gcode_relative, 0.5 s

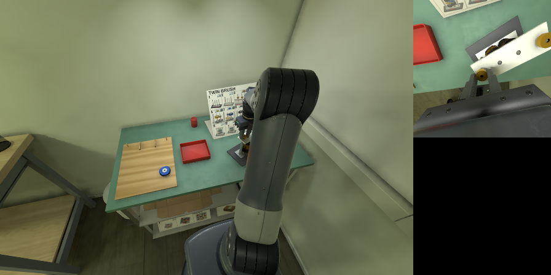R 491 -202 990, 0 0 -100, 10 -100 0, 26. Base. Head -16 46. Camera 18 130 1543, 67 -19 -72, -28 -96 0

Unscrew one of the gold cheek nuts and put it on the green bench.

G91 G1 X0.6 Y0.3 Z0.3 A0.3 B-0.4 C62.5 S15.8
